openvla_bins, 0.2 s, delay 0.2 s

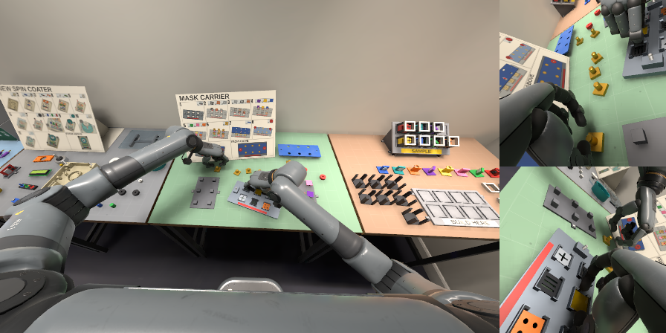R 36 102 692, 4 53 85, -88 -38 28, 15, tips 17 24 108, 26 67 109, 6 45 66, -13 42 59. L -149 -5 756, -1 61 79, -93 29 -23, 8, tips 17 -29 108, 25 -64 109, 6 -44 75, -13 -40 67. Base. Camera 618, 0 -62 -78

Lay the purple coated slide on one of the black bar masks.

136 124 122 125 127 128 40 128 128 128 128 128 128 128 128 129 128 128 129 128 128 128 128 128 128 22 128 128 128 128 128 128 128 128 128 128 128 128 128 128 128
